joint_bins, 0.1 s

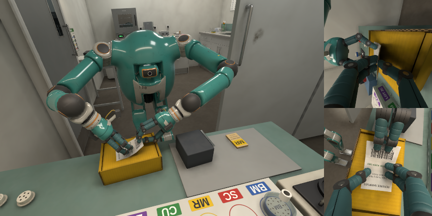R joints 69 52 -30 85 92 -87 19, 558 -157 100, -3 53 -85, 95 27 14, 30, tips 0 -25 146, 12 23 146, -12 23 147. L joints 89 43 -72 85 120 -31 -51, 554 -98 113, 8 -87 -49, -4 49 -87, 0, tips 0 7 144, 12 -7 146, -12 -7 145. Torso joints 416. Base. Camera 1003 -90 504, -85 15 -51, 21 98 -5

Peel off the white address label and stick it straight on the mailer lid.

127 127 128 128 127 129 127 62 128 128 128 128 128 128 128 128 128 128 128 128 128 128 128 128 0 128 128 128 128 128 128 128 128 128 128 128 128 128
